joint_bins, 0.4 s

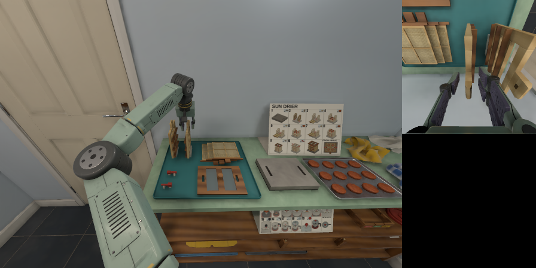R joints -47 101 71 80 93 93 147, 865 55 189, 34 -1 -94, 3 100 0, 40. Torso joints 612. Base. Camera 245 -2 542, 84 -2 -55, -2 -100 0

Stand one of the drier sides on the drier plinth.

128 128 128 128 128 128 128 1 128 128 128 128
